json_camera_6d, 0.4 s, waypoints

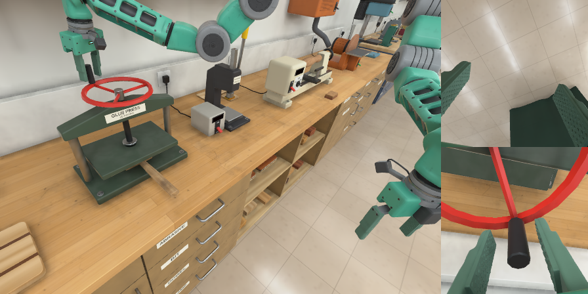R -420 -227 722, -18 76 63, -33 56 -76, 48. L 371 189 501, -7 79 61, 99 -1 13, 104. Base. Camera 1499, 7 -79 -61
{"right": {"position": [-0.420, -0.227, 0.722], "rotation": [0.929, 0.341, -0.147, -0.326, 0.560, -0.762], "gripper": 0.048}, "left": {"position": [0.371, 0.189, 0.501], "rotation": [-0.105, -0.617, 0.780, 0.992, -0.008, 0.127], "gripper": 0.104}, "base": [0.000, 0.000, 0.000]}

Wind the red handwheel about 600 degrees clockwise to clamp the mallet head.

{"right": {"position": [-0.387, -0.263, 0.673], "rotation": [0.929, 0.340, -0.147, -0.326, 0.560, -0.762], "gripper": 0.063}, "left": {"position": [0.370, 0.190, 0.501], "rotation": [-0.105, -0.617, 0.780, 0.992, -0.008, 0.128], "gripper": 0.104}, "base": [0.000, 0.000, 0.000]}
